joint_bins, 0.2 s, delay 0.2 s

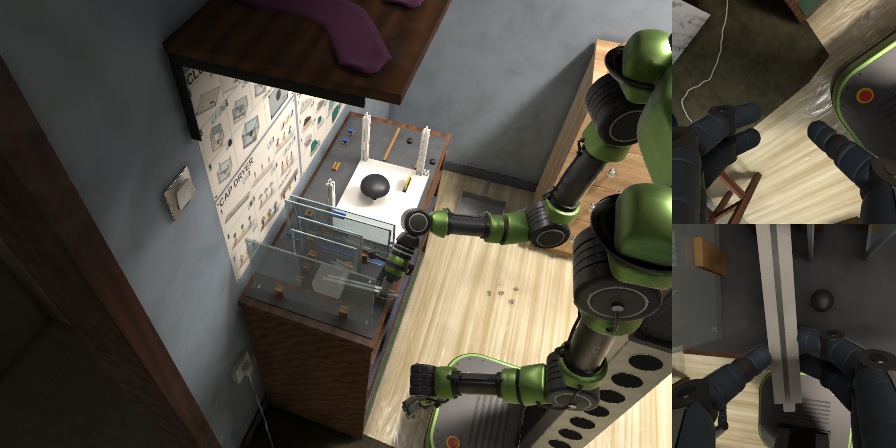R joints -19 0 95 46 -73 91, 494 13 867, 26 18 -95, 13 -98 -15, 16, tips 0 -16 144, 12 17 147, -12 17 146. L joints 6 -15 78 19 -84 33, 301 220 655, 19 12 -97, -69 -69 -22, 36, tips 0 27 146, 12 -26 146, -12 -26 146. Torso joints 707. Base. Camera 319 803 2105, 24 -60 -76, -93 -36 0

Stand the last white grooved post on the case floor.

143 112 133 148 124 61 3 128 128 128 128 128 128 128 128 128 128 128 128 128 128 128 73 128 128 128 128 128 128 128 128 128 128 128 128 128
